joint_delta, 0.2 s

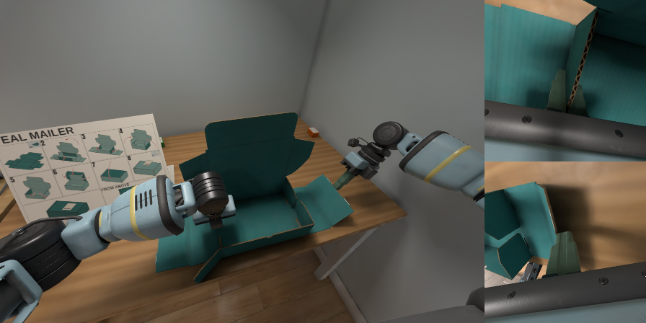R joints 88 59 -63 74 104 -86 3, 532 -389 866, -6 47 -88, 13 -87 -47, 0. L joints 89 17 -80 99 52 -94 85, 487 30 817, 23 3 -97, 13 -99 0, 2. Torso joints 413. Base. Head -8 42. Camera 190 -12 1327, 74 -10 -67, -14 -99 0

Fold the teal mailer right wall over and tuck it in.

R499494510519527496519500 L491499493482497515490498 T499 B500500500 E499500
